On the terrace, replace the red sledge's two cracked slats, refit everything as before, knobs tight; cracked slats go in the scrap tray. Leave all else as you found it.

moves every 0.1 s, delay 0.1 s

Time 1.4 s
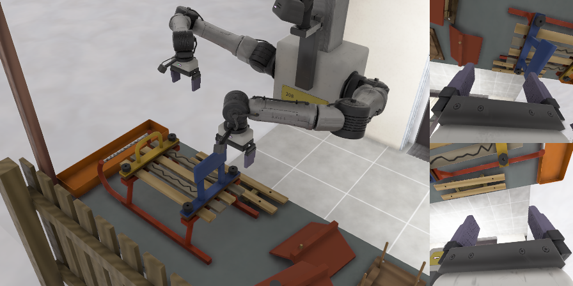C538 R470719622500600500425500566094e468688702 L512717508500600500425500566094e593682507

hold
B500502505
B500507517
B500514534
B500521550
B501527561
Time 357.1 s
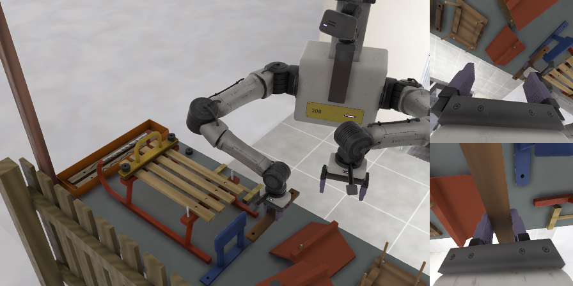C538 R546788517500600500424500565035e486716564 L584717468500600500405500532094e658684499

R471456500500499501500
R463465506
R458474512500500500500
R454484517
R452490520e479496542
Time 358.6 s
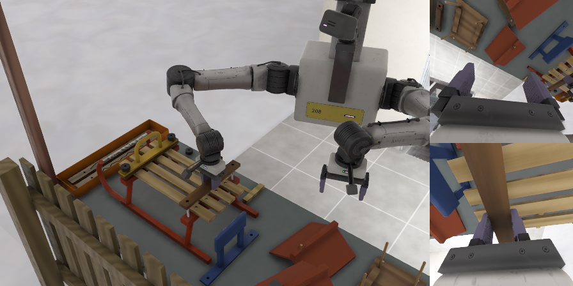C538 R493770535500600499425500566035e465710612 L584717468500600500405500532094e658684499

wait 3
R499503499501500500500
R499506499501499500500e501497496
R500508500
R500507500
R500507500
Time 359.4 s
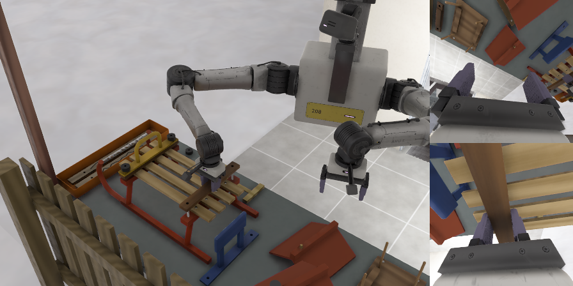C538 R492772535500600500424500565035e466709611 L583717468500600500405500532094e658685499

R500506500
hold
hold
hold
R500504500
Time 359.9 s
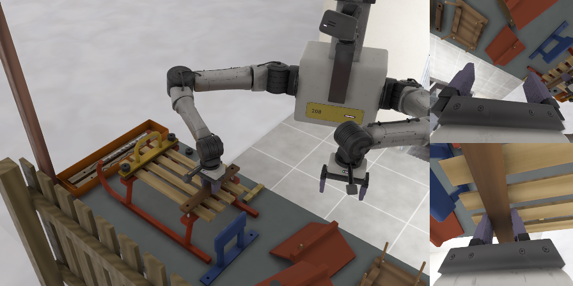C538 R492775535500600500424500565035e466710610 L583717469500600500405500532094e658685499

R500508500
R500512500
R500513499
R500512499
R499510500
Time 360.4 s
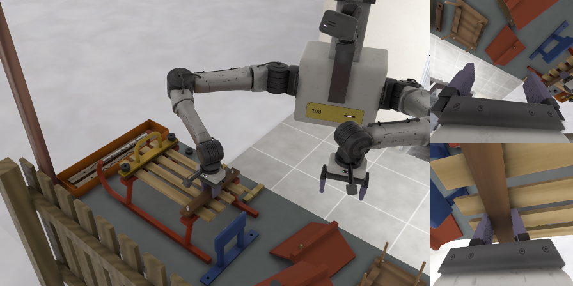C538 R492780535500600500424500566035e466712609 L583717469500600500405500532094e658685499

R499505500
R500502500
hold
hold
R500501500500500500517
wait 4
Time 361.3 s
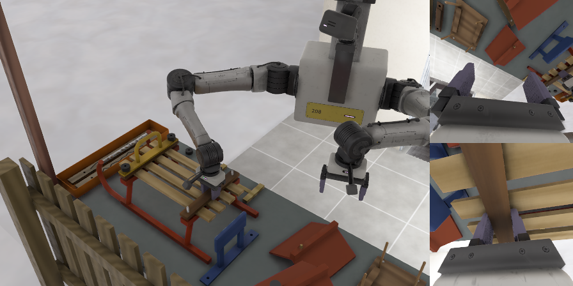C538 R492782535500600500424500565036e466713609 L583717468500600500405500532094e658685499

hold
hold
hold
R500497500
R500493500
R501487498
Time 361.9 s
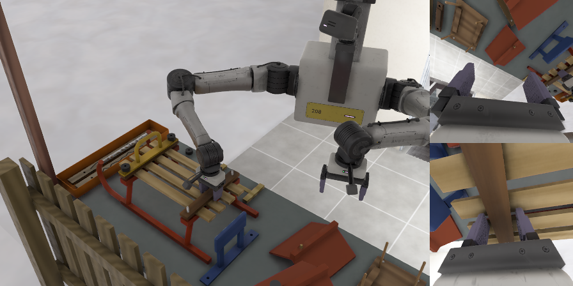C538 R492781535500600500424500565052e466713609 L583717468500600500405500532094e658685499

R503483494
R508481485500500500488
R513482474
R518484464
R520487459
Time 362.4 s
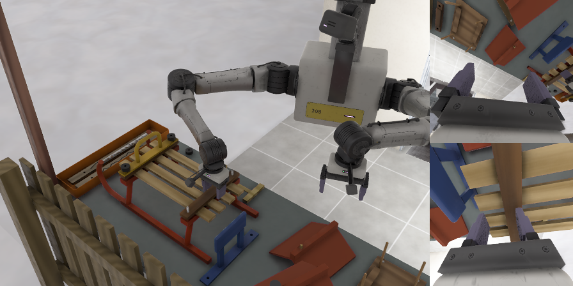C538 R496773527500600500424500565052e467710604 L583717469500600500405500532094e658685499

R522492457e518491454
R523499457
R524504457
R524506458
R520505465500501500500
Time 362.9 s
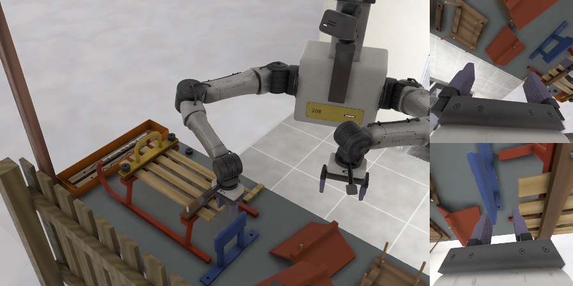C538 R507771504500600500424500565040e476707581 L583717468500600500405500532094e658684499

R515504472
R509503482
R505502491
hold
hold
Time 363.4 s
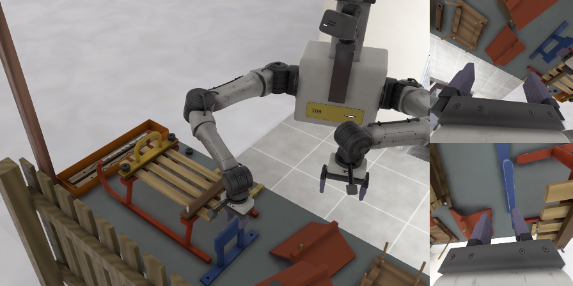C538 R513773494500600501425500566040e484709568 L583717468500600500405500532094e658684499

hold
hold
R500500499
hold
R500500500
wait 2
R497504502
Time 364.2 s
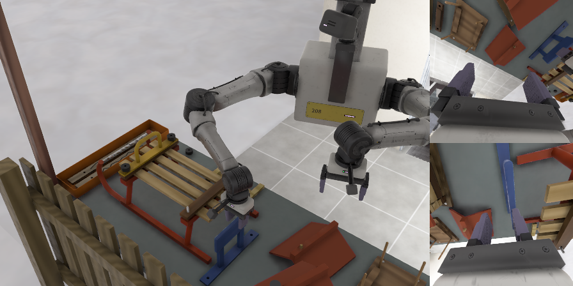C538 R513773494500600500425500566040e484709568 L583717468500600500405500532094e658684499

R494508505
R490516509
R488523510
R491528508
R496528504
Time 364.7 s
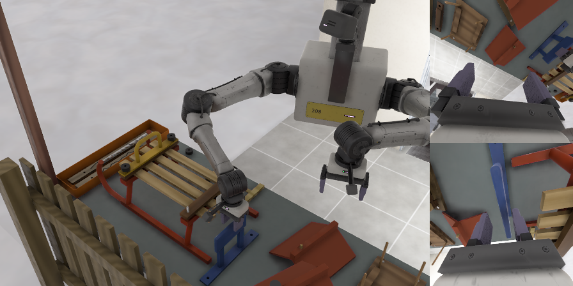C538 R509780497500600500425500566040e482712571 L583717469500600500405500532094e658684499

R499523501
R500515500
R499507499
hold
R500500500
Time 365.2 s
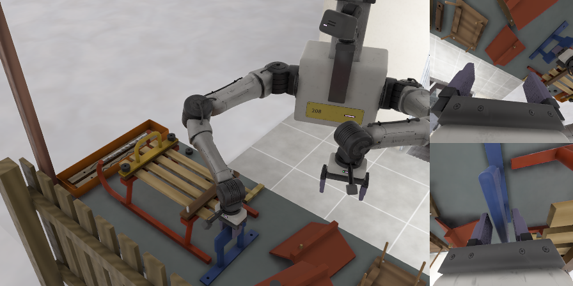C538 R508789498500600500425500566040e482717570 L583717468500600500405500532094e658684499

R501500501500500500467
hold
hold
hold
hold
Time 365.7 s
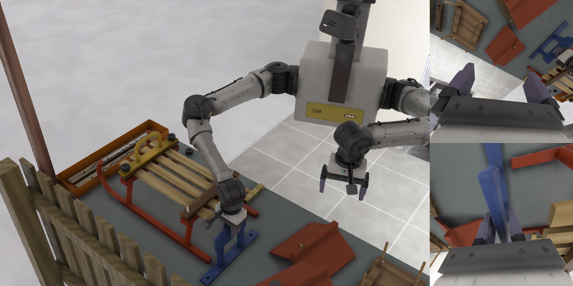C538 R508789498500600500425500566022e482717570 L583717468500600500405500532094e658684499

hold
hold
hold
R500499500
R500494500
R500488499
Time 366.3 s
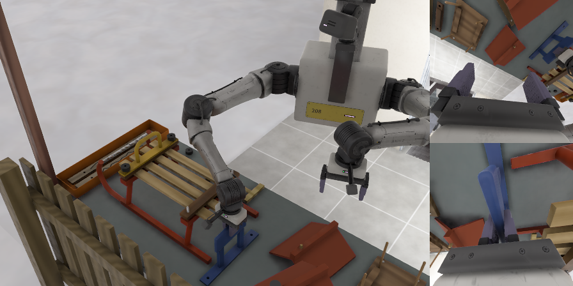C538 R508789498500600500425500566013e482717571 L583717468500600500405500532094e658684499

R499484499
R499484499e499489502
R500490500
hold
hold
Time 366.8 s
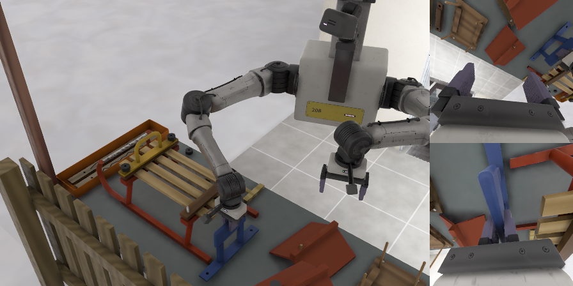C538 R508783498500600500425500566013e481713571 L583717468500600500405500532094e658684499

hold
R501493501
R501486502
R502474504
R503464507
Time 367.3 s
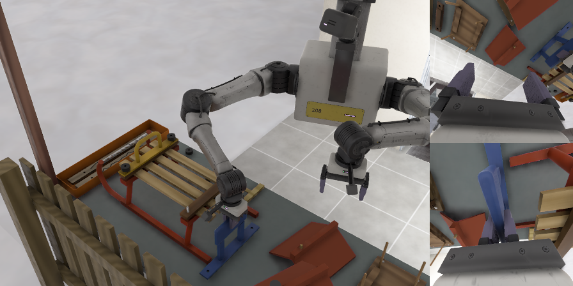C538 R509779498500600500425500566013e481712572 L584717468500600500405500532094e658684499

R501455511
R499451513
R496450516e493476517
R494451518500499501500e493476519
R492454523e491480524
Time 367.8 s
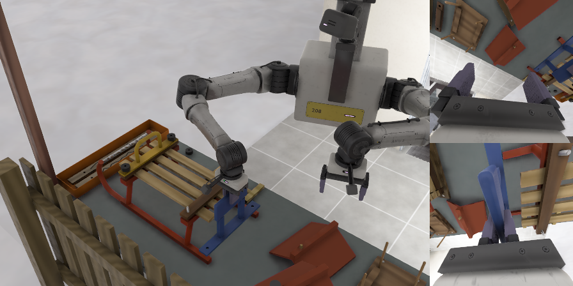C538 R509755505500600500425500566013e477702579 L583717468500600500405500532094e658684499

R489458528e489484528
R485466535e486490535
R481474539e485495539
R477483541e484501544
R475491540e486506543
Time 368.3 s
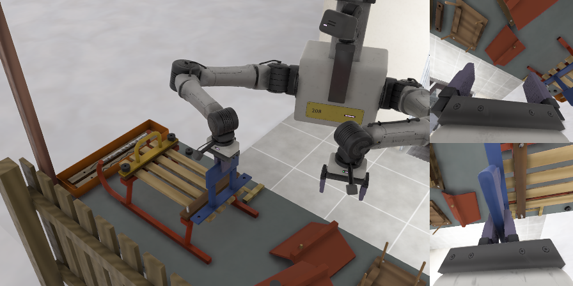C538 R502737522499600500424500565013e471695595 L583717468500600500405500532094e658684499

R477499532e489509536
R481504524e493509526
R489503512
R495502505500501500500
hold
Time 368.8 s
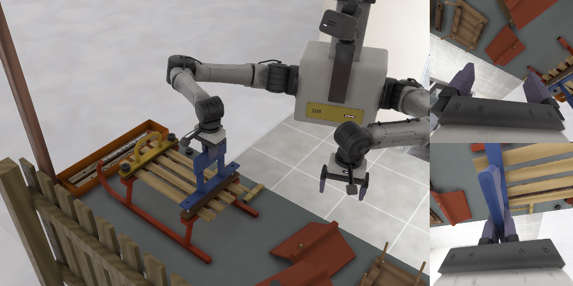C538 R493736535499600500424500566013e467698612 L583717469500600500405500532094e658684499

hold
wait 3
R500503500
R500507500500499499500
R500509500
R500508500
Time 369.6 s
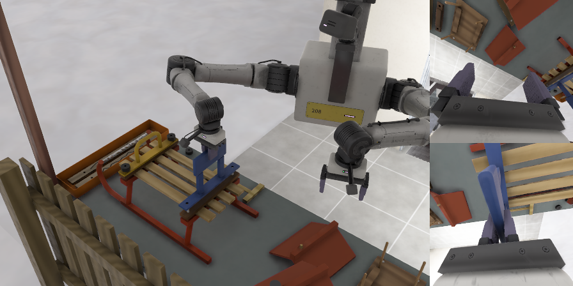C538 R493738535500600500425500566013e466699613 L583717468500600500405500532094e658684499

R500507500
R500506500
hold
R500501500
hold
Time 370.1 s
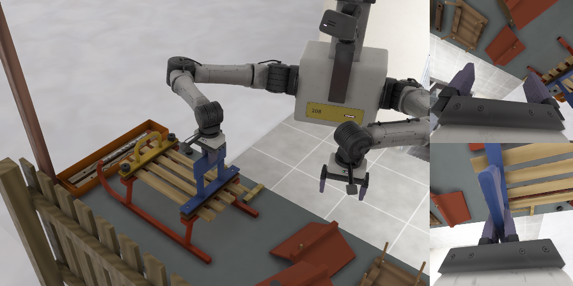C538 R493741536500600500424500565013e466700613 L583717469500600500405500532094e658684499

hold
R500503500
R500507500
R500509500
R500509500
hold
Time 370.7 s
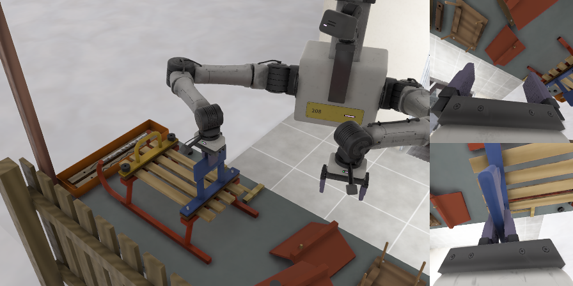C538 R493744536500600500424500565013e466701613 L583717469500600500405500532094e658684499

R500502500
hold
hold
R500501500500500500527
hold
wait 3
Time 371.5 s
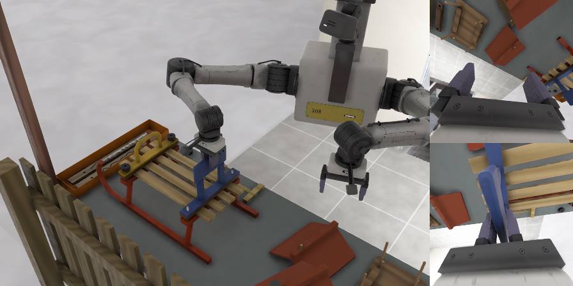C538 R493745535500600500424500565026e466702613 L583717468500600500405500532094e658684499

hold
hold
hold
R500496500
R500490500
R500480500
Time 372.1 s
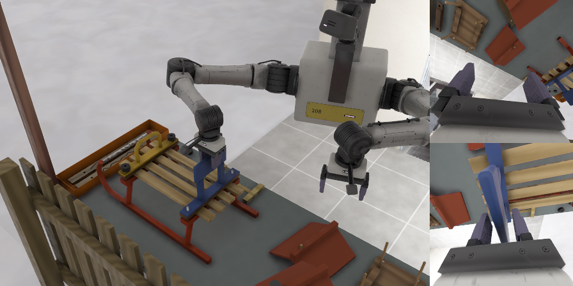C538 R493744536500600500424500565040e466702613 L583717468500600500405500532094e658684499

R500469501
R497466505499503501500e501488506
R493471513497506503500e500491514
R489483524495511505508
R485497535494516507500
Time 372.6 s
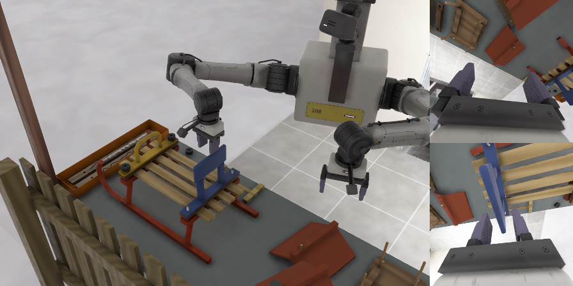C538 R491730539497600497428500570040e466697616 L583717468500600500405500532094e658684499

R483511542494519507500
R483522545494520507500
R484529544495520507500
R487533542497520506500
R489537541499520505500
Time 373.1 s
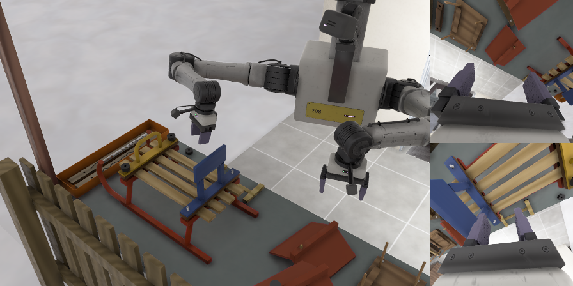C538 R483739561482598491457501590048e466709639 L583717469500600500405500532094e658684499

R491539540499519504500
R493540539499517503500
R494540538500515502500e515523538
R494540537500514501500e517521538
R495541537500513501500e519516539
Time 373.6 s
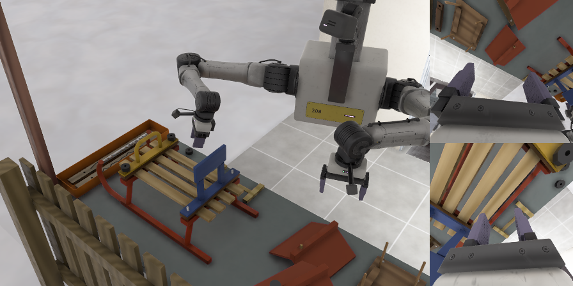C538 R479760582474596496487500599048e472721661 L583717469500600500405500532094e658684499

R495542539500511501500e523515539
R496540539500508500500e526514539
R496538539500506500500e528510539
R495538540e530506539
R495537542500500500500e534505539
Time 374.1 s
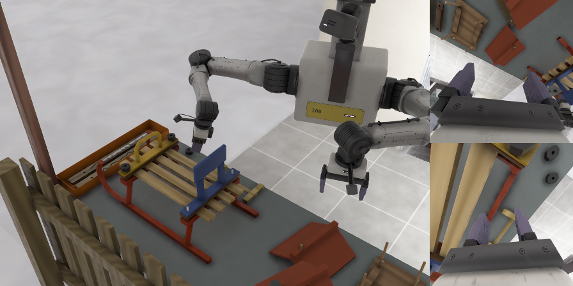C538 R477781603473596501503500600048e485729682 L583717468500600500405500532094e658684499

R494534544500496500500e538503538
R494531545500493500500e539497536
R494529546500490500500e540495533
R493527547500489500500e533483526
R492524547500488500500e520463518
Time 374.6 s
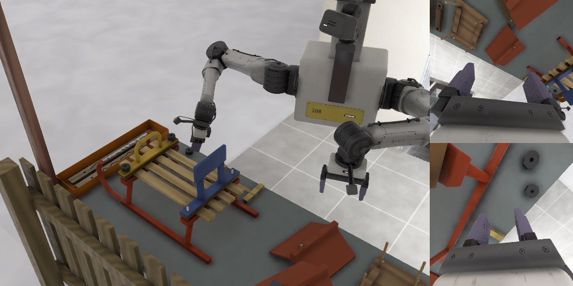C538 R474798626473596498492500600048e505729701 L583717468500600500405500532094e658684499

R491519543500490500500e507455508
R492514534500494500500e502464503
R495509522e500479500
R499505511e500490500
hold
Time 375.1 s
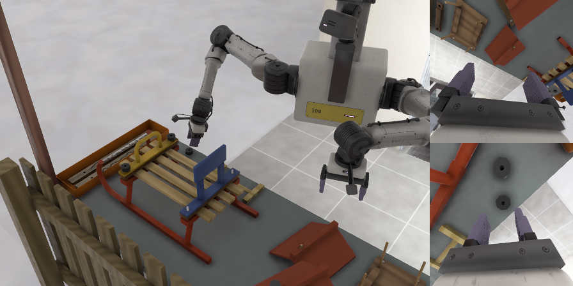C538 R471807644474596495480500598048e510712705 L583717469500600500405500532094e658684499

R499500500
R499500500
hold
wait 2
R499506500
R497514500500500501500
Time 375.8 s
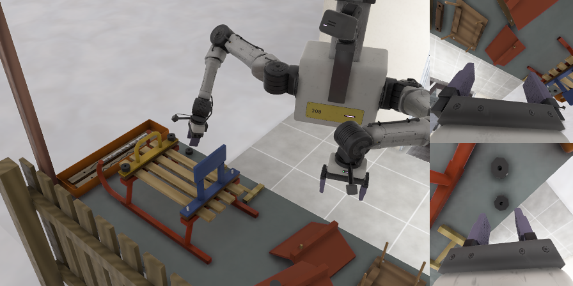C538 R471807645474596495481500598048e510711705 L583717468500600500405500532094e658684499

R493524499
R491531498e488521492
R491528498e490520493
R494519499
R498509500
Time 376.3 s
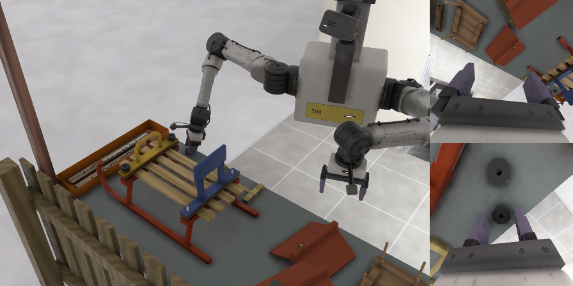C538 R468819644473596494480500598048e505720702 L583717468500600500405500532094e658685499

hold
hold
R500500500500500500475
hold
hold
hold
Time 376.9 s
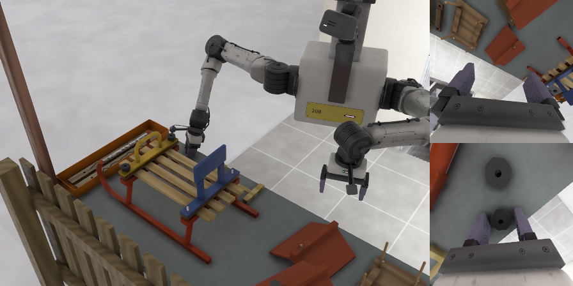C538 R467821644473596495481500598045e504721701 L583717468500600500405500532094e658684499

hold
hold
R500499500
R500494500
R500488500
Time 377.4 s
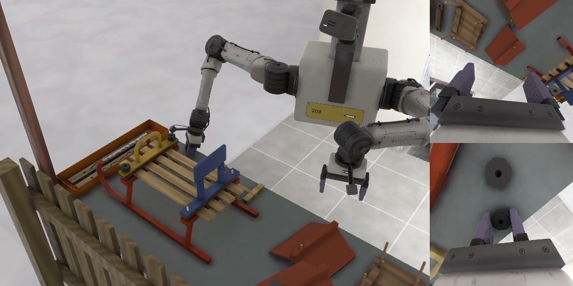C538 R467821644473596495481500598032e504721701 L583717468500600500405500532094e658684499

R500485500
R500486500
R500491500
hold
hold
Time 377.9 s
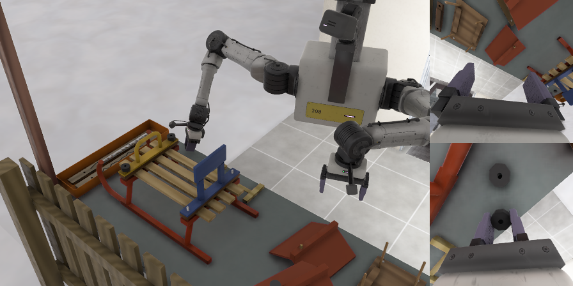C538 R467815644473596495481500598032e505716702 L583717468500600500405500532094e658684499

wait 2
L500499500
L500498500
Re500501500 L500497500e500495500
L500497500e500494500
L500496500e500495500
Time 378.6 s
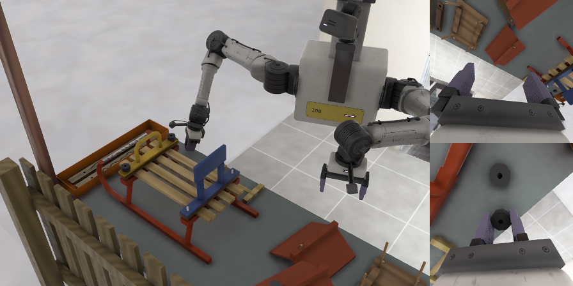C538 R467814644473596495481500598032e505716702 L583716468500600500405500532094e658684499

R500501500e498499499 L500496500e500496500
Re498498499 L500494500e500494500
Re498498498 L500494500e500493500
Re498498498 L500493500e500493500
Re498498498 L500493500e500493500
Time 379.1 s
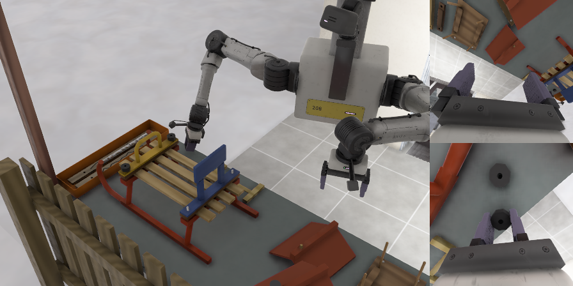C538 R467815644473596495481500598032e505716702 L583714468500600500405500532094e658681499

R500500500e499498499 L500492500e500493500
Re499498498 L500492500e500492500
Re498497498 L500492500e500492500
Re498497498 L500492500e500491500
Re499497498 L500492500e500492500
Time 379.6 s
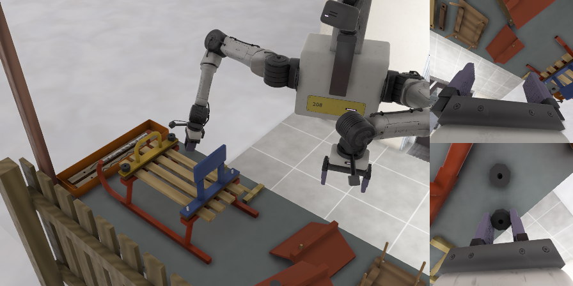C538 R467815644473596495481500598032e504714701 L584709468500600500405500532094e658677499

Re499497498 L500491500e500491500
Re499498498 L500492500e500492500
Re499498498 L500492500e500492500
Re499498498 L500493500e500492500
Re499497498 L500493500e500493500
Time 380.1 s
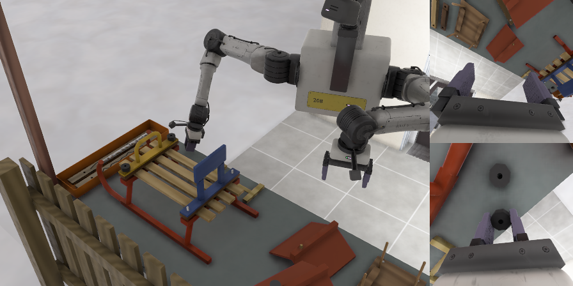C538 R467815644473596495481500598032e503713700 L584705468500600500405500532094e658672499

Re499498498 L500493500e500493500
L500493500e500494500
L500494500e500494500
R500499500e507505504 L500495500e500495500
Re517515509 L500496500e500496500
